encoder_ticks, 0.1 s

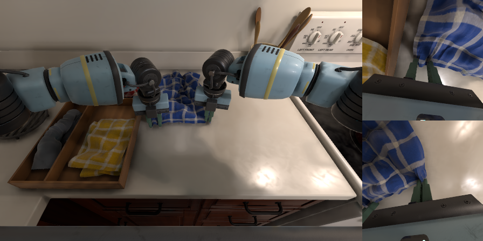R joints 110 21 -98 79 -89 82 -110, 551 -101 943, -1 0 -100, -21 -98 0, 2. L joints 108 22 -99 83 -90 81 -111, 537 97 928, 0 0 -100, 13 -99 0, 25. Torso joints 459. Base. Head 0 49. Camera 158 0 1373, 66 0 -75, 0 -100 0
3294,2289,938,2950,1041,2984,797,2,3282,2298,926,2994,1020,2966,785,25,459,0,0,2048,2048,2602

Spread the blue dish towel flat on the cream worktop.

3294,2289,938,2950,1041,2985,795,0,3279,2294,925,2990,1021,2964,785,23,459,0,0,2048,2049,2602
